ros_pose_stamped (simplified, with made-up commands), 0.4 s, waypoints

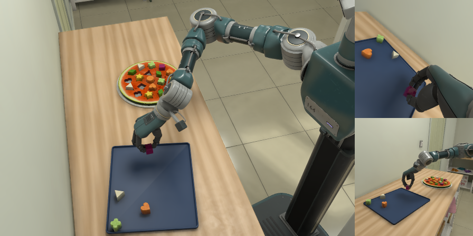R 539 -254 93, 0 0 -100, 98 -18 0, 19, tips 15 29 124, 23 64 125, 6 63 126, -10 43 56, -22 42 51. Base. Camera 803 465 1067, -31 -60 -74, -89 46 0
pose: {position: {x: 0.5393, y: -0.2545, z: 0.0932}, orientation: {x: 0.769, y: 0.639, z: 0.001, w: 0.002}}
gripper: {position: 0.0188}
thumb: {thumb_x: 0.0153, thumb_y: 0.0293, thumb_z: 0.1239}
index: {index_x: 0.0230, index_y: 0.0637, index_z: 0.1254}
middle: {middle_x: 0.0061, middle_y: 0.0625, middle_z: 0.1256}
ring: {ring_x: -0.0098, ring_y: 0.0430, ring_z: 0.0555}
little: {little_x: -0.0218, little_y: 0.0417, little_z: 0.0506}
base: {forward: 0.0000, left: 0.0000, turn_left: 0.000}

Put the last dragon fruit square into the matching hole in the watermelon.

pose: {position: {x: 0.4895, y: -0.3934, z: 0.0936}, orientation: {x: 0.679, y: 0.734, z: 0.000, w: -0.001}}
gripper: {position: 0.0041}
thumb: {thumb_x: 0.0154, thumb_y: 0.0395, thumb_z: 0.1211}
index: {index_x: 0.0224, index_y: 0.0589, index_z: 0.1241}
middle: {middle_x: 0.0059, middle_y: 0.0565, middle_z: 0.1234}
ring: {ring_x: -0.0099, ring_y: 0.0433, ring_z: 0.0554}
little: {little_x: -0.0214, little_y: 0.0417, little_z: 0.0506}
base: {forward: 0.0000, left: 0.0001, turn_left: 0.000}
